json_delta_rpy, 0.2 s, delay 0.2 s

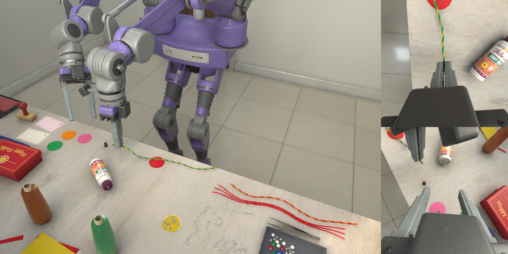R 684 -10 99, 48 45 -75, 82 -54 20, 51. L 690 110 44, 5 1 -100, 98 18 5, 2. Camera 1184 557 598, -72 -33 -61, -42 91 1

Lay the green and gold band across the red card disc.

{"right": {"position": {"x": 0.0, "y": 0.1, "z": 0.0}}, "left": {"position": {"x": -0.1, "y": -3.6, "z": -5.1}, "grip": 0.01}}
